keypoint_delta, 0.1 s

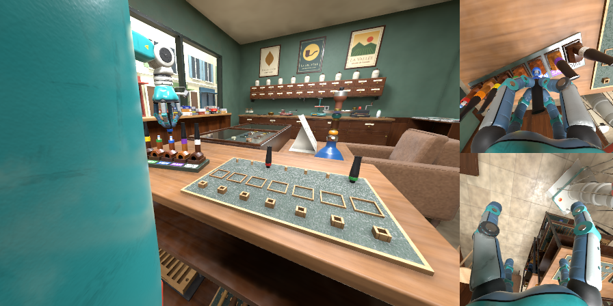R 382 -63 -209, 0 100 0, -53 0 85, 126, tips 0 -73 123, 72 0 123, 0 72 123, -72 0 123. L -221 57 567, 2 100 0, 99 -2 11, 14, tips 0 14 123, 13 0 123, 0 -14 123, -15 0 123. Base. Head 58 16. Camera 1065, 0 28 96, 100 0 0

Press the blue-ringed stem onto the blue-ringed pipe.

R500500500 L501511500485501499513500502t500493497i493500497m502513494r511500495 B500500500
